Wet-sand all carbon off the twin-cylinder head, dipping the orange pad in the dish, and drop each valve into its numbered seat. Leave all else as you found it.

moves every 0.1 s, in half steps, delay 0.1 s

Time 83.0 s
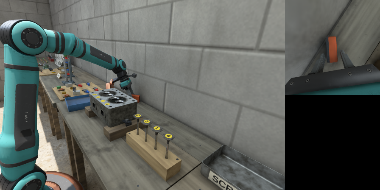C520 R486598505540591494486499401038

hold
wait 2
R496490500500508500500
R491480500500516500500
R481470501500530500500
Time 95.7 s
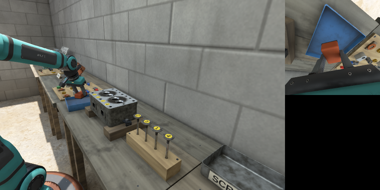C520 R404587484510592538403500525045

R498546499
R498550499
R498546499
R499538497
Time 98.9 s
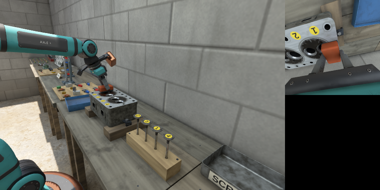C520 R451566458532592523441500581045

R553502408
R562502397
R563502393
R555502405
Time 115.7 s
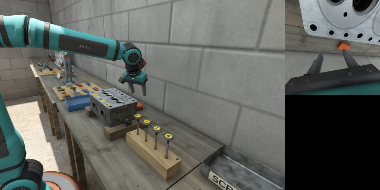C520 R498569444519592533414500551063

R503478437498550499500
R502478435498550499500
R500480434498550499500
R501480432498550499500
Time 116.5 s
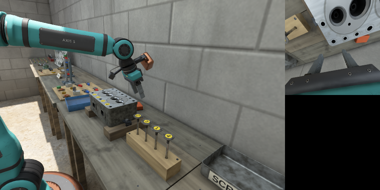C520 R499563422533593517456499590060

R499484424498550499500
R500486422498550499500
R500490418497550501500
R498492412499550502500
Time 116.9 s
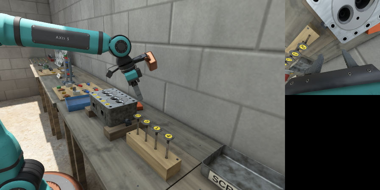C520 R499560410537593507483500599060

R498496405499550502500
R497498402500548500500
R496504411498540499500
R498506426498530499500
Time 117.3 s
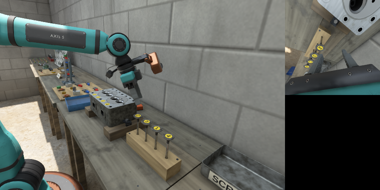C520 R499560395536593496512499599060

R498506451497518501500
hold
hold
hold
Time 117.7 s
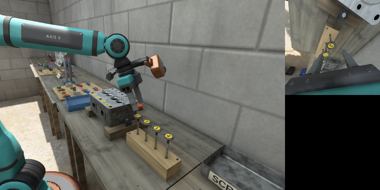C520 R499561385535593491525500597060

hold
R498516499500500500491
R498534499500500500487
R498550499
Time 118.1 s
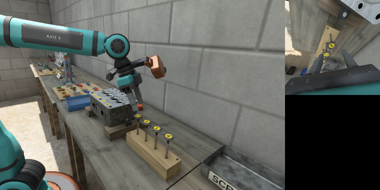C520 R499561385535593490526500597054

R498554499
R498550499
R498540499
R498524499
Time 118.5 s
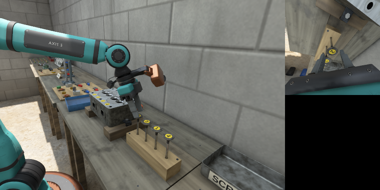C520 R499570385535593490526500597047

hold
hold
R497500501501500498460
R497498501501500498460
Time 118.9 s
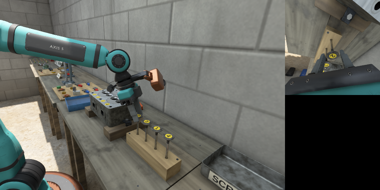C520 R499573385535593490526500597047

R498498499500500500461
R498498499500500500500
hold
hold
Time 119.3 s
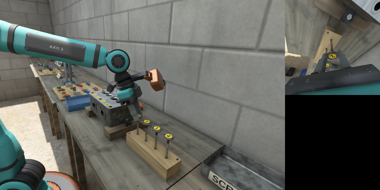C520 R499573385535593490526500597037

hold
hold
R498472499
R498442499
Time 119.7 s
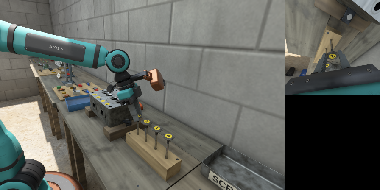C520 R499573385535593490526500597037

R497406501
R494382506500498500500
R483374523500492500500
R469376540500486500500
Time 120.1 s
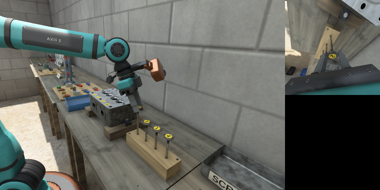C520 R499561385535593491525500597037

R454388562500480500500
R443402578500476500500
R434420591500472500500
R426434601500470500500
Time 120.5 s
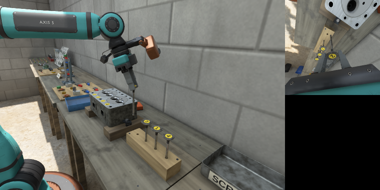C520 R493542394536593493516501599037

R422448608503468499500
R420458611503468499500
R419470613502470501500
R418480615502470501500
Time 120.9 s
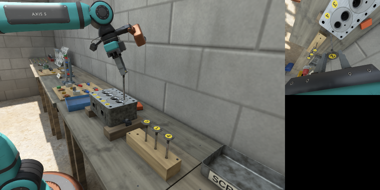C520 R481533411537593500499501600037

R418492615502472501500
R417504612502474501500
R423524602502476501500
R434542587502482501500
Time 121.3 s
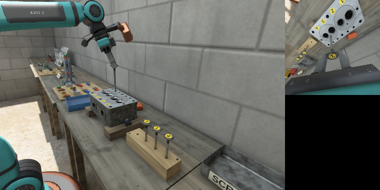C520 R468531430537593505483501599037

R456550558502488501500
R475550532
R490536510
R495520502
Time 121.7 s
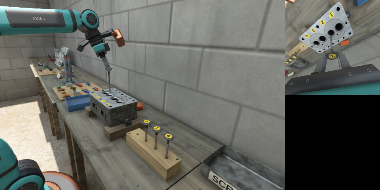C520 R460538442536593509475501597037

hold
hold
hold
hold
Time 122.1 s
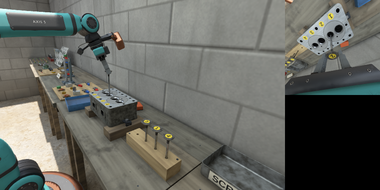C520 R459541442536593509475500597037

R498514499498498499500
R498528499
R498536499
R496534498
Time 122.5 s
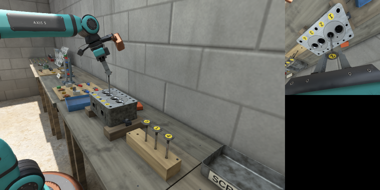C520 R460543442536593509474501597037

R496526498
R498522499
hold
R498506499
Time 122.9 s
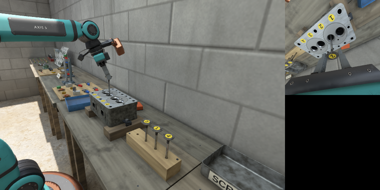C520 R459548442536593509474501596037

hold
hold
hold
R498524499
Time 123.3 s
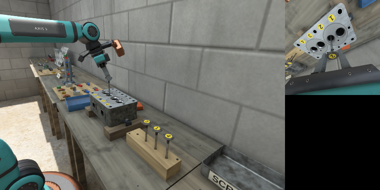C520 R459549442536593509474501596037

R498550499
R498578499
R498590499
R498584499
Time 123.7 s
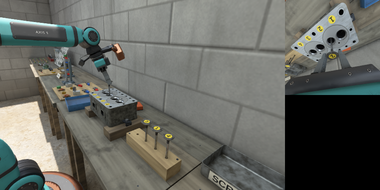C520 R460556442536593509474501596037

R498566499500500500523
R496540498
hold
hold
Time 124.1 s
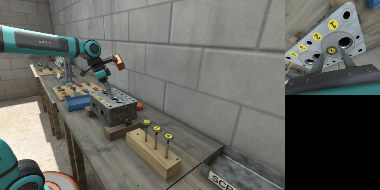C520 R460568442536593508474501596060

hold
hold
hold
hold
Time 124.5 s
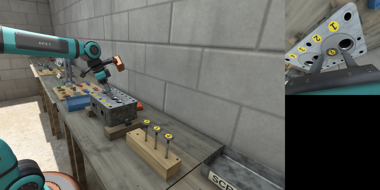C520 R459569442536593508474501596060

hold
R498472499
R502450496500502500500
R510440482500504500500
